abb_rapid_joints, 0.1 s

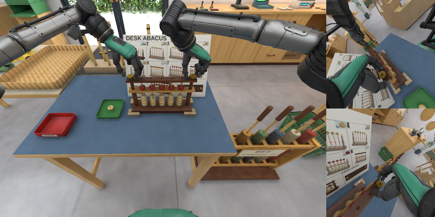R joints 110 18 -97 74 69 -109 119, 602 -114 192, 0 1 -100, 37 -93 -1, 36, tips 15 21 124, 24 72 126, 6 72 125, -10 40 66, -21 39 60. L joints 101 32 -82 58 122 -86 -72, 597 135 194, 0 -1 -100, 16 99 -1, 36, tips 14 -22 124, 23 -72 126, 6 -72 126, -10 -40 66, -21 -39 59. Torso joints 206. Base. Camera 160 1 473, 67 0 -74, 0 -100 0
T_ROB_R: MoveAbsJ [110.2,17.5,-97.2,74.4,69.4,-108.6,119.4], vmax, fine, tool0;
T_ROB_R: g_MoveTo 35.5;
T_ROB_R: Set_thumb [14.7,21.5,124.5];
T_ROB_R: Set_index [23.8,72.0,125.9];
T_ROB_R: Set_middle [6.3,71.9,125.5];
T_ROB_R: Set_ring [-9.7,39.9,66.3];
T_ROB_R: Set_little [-21.1,38.8,59.8];
T_ROB_L: MoveAbsJ [100.7,32.0,-82.4,57.8,122.0,-86.0,-72.3], vmax, fine, tool0;
T_ROB_L: g_MoveTo 35.7;
T_ROB_L: Set_thumb [14.5,-21.6,123.9];
T_ROB_L: Set_index [23.3,-72.3,125.6];
T_ROB_L: Set_middle [6.0,-72.4,125.6];
T_ROB_L: Set_ring [-9.9,-40.2,65.8];
T_ROB_L: Set_little [-21.0,-39.4,59.2];
Set_torso [206.5];
Set_base [0.0,0.0,0.0];

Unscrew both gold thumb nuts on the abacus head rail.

T_ROB_R: MoveAbsJ [111.9,13.2,-100.8,67.6,75.2,-111.0,125.6], vmax, fine, tool0;
T_ROB_R: g_MoveTo 35.9;
T_ROB_R: Set_thumb [14.9,21.1,124.4];
T_ROB_R: Set_index [24.6,72.7,125.9];
T_ROB_R: Set_middle [6.3,71.3,125.4];
T_ROB_R: Set_little [-20.9,38.7,59.8];
T_ROB_L: MoveAbsJ [101.0,27.3,-82.4,50.7,122.4,-92.8,-81.5], vmax, fine, tool0;
T_ROB_L: g_MoveTo 36.2;
T_ROB_L: Set_thumb [14.6,-21.7,123.9];
T_ROB_L: Set_index [23.6,-72.6,124.9];
T_ROB_L: Set_middle [6.0,-72.5,124.9];
T_ROB_L: Set_ring [-10.0,-40.3,66.0];
T_ROB_L: Set_little [-20.7,-39.4,59.2];
